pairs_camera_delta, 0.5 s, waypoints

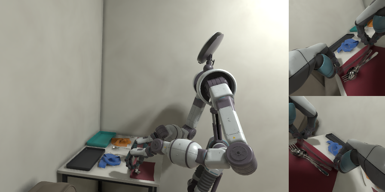R -55 436 1446, -35 93 12, -94 -34 -8, 0, tips 21 52 152, 30 68 154, 6 68 152. L -77 455 1261, -33 91 24, 87 39 -29, 0, tips 22 -52 150, 29 -68 153, 6 -68 152. Base. Camera 704, 6 -99 -14

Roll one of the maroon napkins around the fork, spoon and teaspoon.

R: position x=+24 y=+8 z=+0 rotation rx=-0.3 ry=-1.5 rz=+10.3 thumb thumb_x=+2 thumb_y=+13 thumb_z=-5 index index_x=+0 index_y=-10 index_z=-4 middle middle_x=+0 middle_y=-1 middle_z=-1 | L: position x=+23 y=+6 z=-5 rotation rx=+3.3 ry=-1.1 rz=+9.6 thumb thumb_x=+2 thumb_y=-7 thumb_z=-3 index index_x=+0 index_y=+8 index_z=-3 middle middle_x=+0 middle_y=+0 middle_z=-1 | base forward=+0 left=+0 turn_left=+0.0
